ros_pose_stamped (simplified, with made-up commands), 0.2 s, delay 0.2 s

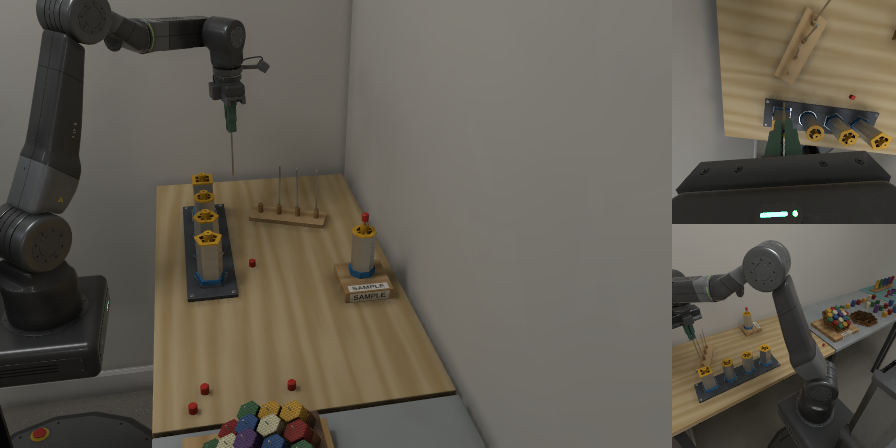R 479 351 1059, 2 1 -100, 23 -97 0, 3. Base. Camera 391 -1177 1672, 20 84 -50, 98 -21 4
pose: {position: {x: 0.4789, y: 0.3515, z: 1.0589}, orientation: {x: -0.993, y: -0.114, z: -0.009, w: 0.002}}
gripper: {position: 0.0028}
base: {forward: 0.0000, left: 0.0000, turn_left: 0.000}

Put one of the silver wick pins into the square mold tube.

pose: {position: {x: 0.4099, y: 0.3500, z: 1.0962}, orientation: {x: -0.993, y: -0.114, z: -0.012, w: 0.000}}
gripper: {position: 0.0000}
